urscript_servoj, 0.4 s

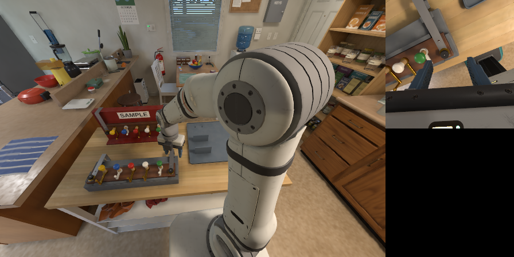R joints -29 7 125 0 48 51, 395 189 215, 0 0 -100, -37 -93 -1, 60. Torso joints 554. Base. Camera 6 140 731, 73 -9 -68, -12 -99 0
servoj([-0.5130, 0.1140, 2.1886, 0.0028, 0.8342, 0.8873])
rq_move(115)
set_torso([0.554])
set_base([0.000, 0.000, 0.0000])

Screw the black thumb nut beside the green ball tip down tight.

servoj([-0.4477, 0.0685, 2.1230, -0.0006, 0.9477, 0.8248])
